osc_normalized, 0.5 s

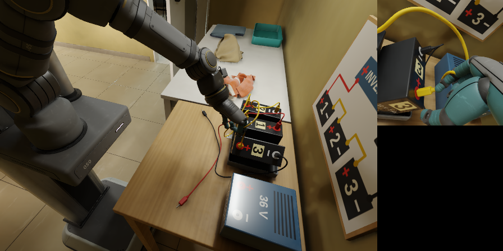R 545 175 159, 8 16 -98, 89 -46 0, 19, tips 13 17 104, 13 61 105, 5 36 63. Base. Camera 532 -217 545, -22 67 -71, 95 32 2

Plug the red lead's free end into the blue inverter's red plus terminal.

[0.003, 0.041, 0.027, 0.000, 0.000, 0.000, 0.51, 0.000, 0.000, 0.000, 0.007, 0.002, -0.001, -0.004, 0.005, 0.002, 0.000, 0.000, 0.000]
